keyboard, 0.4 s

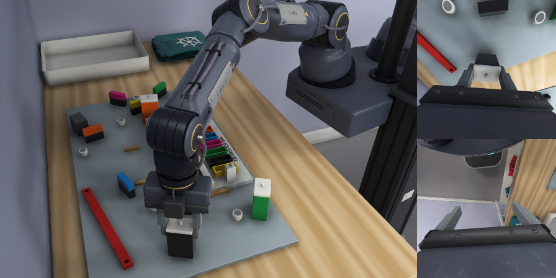R 328 262 1291, 0 100 0, -87 0 -50, 110. L -52 562 479, 0 100 0, 99 0 -13, 50. Base. Camera 644, 0 59 81, 100 0 0

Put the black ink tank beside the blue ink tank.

L> d1 r43 w55 q8 x10
